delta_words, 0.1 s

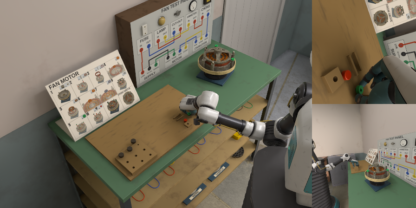R 117 1072 1116, 15 90 40, -90 -5 44, 6, tips 14 31 124, 16 60 126, 6 44 74, -10 40 66, -22 39 60. Base. Camera 1098, -3 67 74, 100 4 0

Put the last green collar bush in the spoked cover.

R right 0 close 6t501503500i500495500m500500499r500500500l501500500 B500500500
